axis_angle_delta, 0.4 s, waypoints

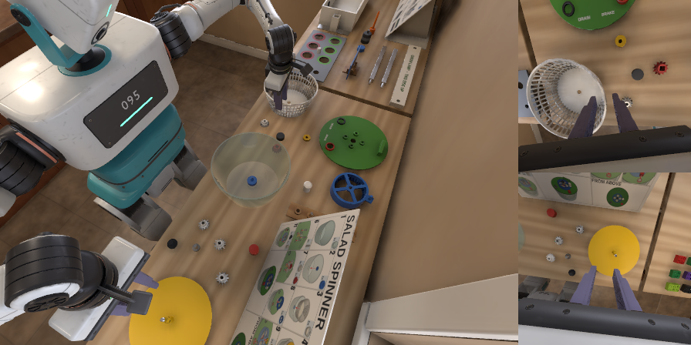R 370 -290 203, 0 0 -100, 6 -100 0, 36. L 320 401 96, -2 18 -98, 9 -98 -18, 34. Base. Camera 594 -219 745, -26 44 -86, 87 49 -1

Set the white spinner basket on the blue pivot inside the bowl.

right position: 0.0 0.0 0.0
left position: 0.0 0.0 -0.8; rotation: -0.20 -0.98 -0.05 0.1
base: 0.0 0.0 0.0
